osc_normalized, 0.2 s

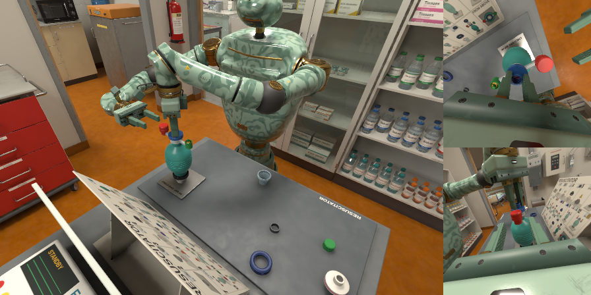R 567 -113 231, -8 100 -1, 100 8 0, 48. L 559 9 244, 0 0 -100, -65 -76 0, 22. Base. Camera 925 489 625, -62 -49 -61, -63 77 2

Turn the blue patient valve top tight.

[-0.004, 0.058, 0.000, 0.010, 0.001, -0.002, 0.12, 0.000, 0.000, 0.000, 0.000, 0.000, 0.000, 0.61, 0.000, 0.000, 0.000]
